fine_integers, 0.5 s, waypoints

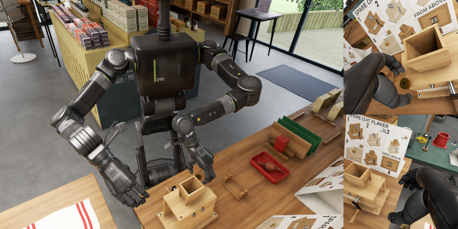R 535 -240 272, -12 44 -89, 96 27 0, 67, tips 14 5 125, 21 88 126, 4 88 126, -13 88 122, -28 90 109. L 484 -1 173, -1 0 -100, -83 -55 1, 50, tips 15 -14 125, 23 -79 125, 7 -79 125, -9 -40 65, -21 -40 59. Base. Camera 953 -279 884, -75 25 -61, 30 95 3
53461,-23973,27192,-16550,-21805,-3950,6745,1440,522,12450,2120,8780,12578,401,8755,12559,-1268,8847,12180,-2766,9038,10863,48392,-115,17277,27606,-14869,-73,4995,1519,-1420,12452,2346,-7881,12516,670,-7949,12472,-943,-3964,6485,-2127,-3957,5902,0,0,0

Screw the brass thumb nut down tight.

53490,-23935,27152,-16527,-21788,-4038,6856,1446,529,12452,2117,8761,12579,405,8771,12561,-1265,8865,12181,-2766,9042,10861,47112,3532,23372,27280,-15387,2056,5013,1505,-1433,12452,2356,-7954,12513,675,-7968,12476,-944,-3967,6588,-2110,-3958,5909,16,-10,-4
